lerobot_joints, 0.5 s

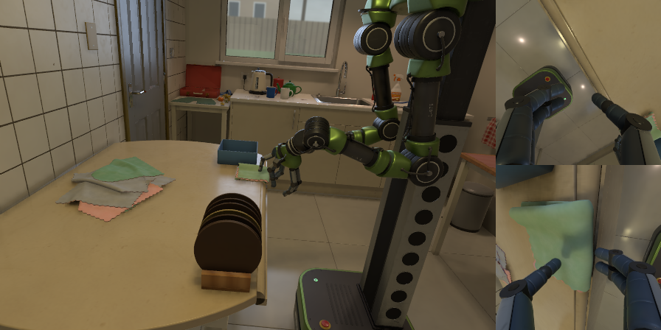R joints 0 -27 107 43 -10 135, 448 -197 798, 53 7 -85, -84 -12 -53, 50, tips 0 -34 145, 12 33 146, -12 33 147. L joints 6 -19 130 32 -75 138, 409 183 907, 11 -9 -99, 78 -61 14, 40, tips 0 29 146, 12 -28 146, -12 -28 146. Torso joints 656. Base. Camera 490 1119 1342, 3 -93 -36, -100 -6 6
{"right_j1.pos": -0.3, "right_j2.pos": -27.5, "right_j3.pos": 107.0, "right_j4.pos": 43.3, "right_j5.pos": -10.1, "right_j6.pos": 134.6, "right_grip.pos": 40, "right_thumb_x.pos": 0.0, "right_thumb_y.pos": -34.5, "right_thumb_z.pos": 145.2, "right_index_x.pos": 11.5, "right_index_y.pos": 32.5, "right_index_z.pos": 146.5, "right_middle_x.pos": -11.5, "right_middle_y.pos": 33.0, "right_middle_z.pos": 146.6, "left_j1.pos": 5.6, "left_j2.pos": -18.6, "left_j3.pos": 129.6, "left_j4.pos": 32.1, "left_j5.pos": -74.6, "left_j6.pos": 138.2, "left_grip.pos": 31, "left_thumb_x.pos": 0.0, "left_thumb_y.pos": 28.7, "left_thumb_z.pos": 145.5, "left_index_x.pos": 11.5, "left_index_y.pos": -28.0, "left_index_z.pos": 146.3, "left_middle_x.pos": -11.5, "left_middle_y.pos": -27.9, "left_middle_z.pos": 146.2, "t1.pos": 656.4, "forward.pos": 0.0, "left.pos": 0.0, "turn_left.pos": 0.0}

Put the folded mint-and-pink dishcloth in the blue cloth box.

{"right_j1.pos": 0.8, "right_j2.pos": -27.4, "right_j3.pos": 105.7, "right_j4.pos": 54.7, "right_j5.pos": -9.5, "right_j6.pos": 123.1, "right_grip.pos": 29, "right_thumb_x.pos": 0.0, "right_thumb_y.pos": -28.5, "right_thumb_z.pos": 145.2, "right_index_x.pos": 11.5, "right_index_y.pos": 27.5, "right_index_z.pos": 146.5, "right_middle_x.pos": -11.5, "right_middle_y.pos": 28.0, "right_middle_z.pos": 146.6, "left_j1.pos": 5.6, "left_j2.pos": -18.6, "left_j3.pos": 129.6, "left_j4.pos": 32.1, "left_j5.pos": -74.6, "left_j6.pos": 138.2, "left_grip.pos": 31, "left_thumb_x.pos": 0.0, "left_thumb_y.pos": 28.9, "left_thumb_z.pos": 145.6, "left_index_x.pos": 11.5, "left_index_y.pos": -28.0, "left_index_z.pos": 146.2, "left_middle_x.pos": -11.5, "left_middle_y.pos": -28.1, "left_middle_z.pos": 146.1, "t1.pos": 656.4, "forward.pos": -0.2, "left.pos": 0.0, "turn_left.pos": 0.0}
